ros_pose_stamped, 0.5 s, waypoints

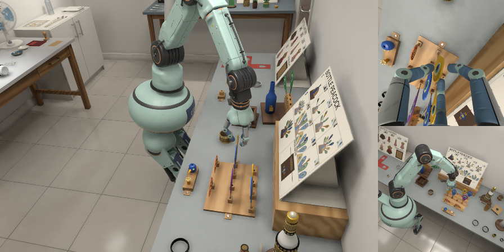R 335 -330 934, 0 0 -100, 100 -1 0, 32, tips 0 -24 146, 20 12 146, -21 12 146. Base. Camera 400 -1211 1650, -23 77 -59, 97 23 -8
pose: {position: {x: 0.3352, y: -0.3298, z: 0.9338}, orientation: {x: -0.710, y: -0.704, z: -0.001, w: 0.002}}
gripper: {position: 0.0317}
thumb: {thumb_x: 0.0000, thumb_y: -0.0242, thumb_z: 0.1464}
index: {index_x: 0.0202, index_y: 0.0120, index_z: 0.1463}
middle: {middle_x: -0.0207, middle_y: 0.0119, middle_z: 0.1463}
base: {forward: 0.0000, left: 0.0000, turn_left: 0.000}

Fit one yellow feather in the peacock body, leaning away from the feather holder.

pose: {position: {x: 0.3362, y: -0.3299, z: 0.9197}, orientation: {x: -0.710, y: -0.704, z: 0.000, w: 0.000}}
gripper: {position: 0.0318}
thumb: {thumb_x: 0.0000, thumb_y: -0.0243, thumb_z: 0.1464}
index: {index_x: 0.0198, index_y: 0.0116, index_z: 0.1463}
middle: {middle_x: -0.0209, middle_y: 0.0119, middle_z: 0.1462}
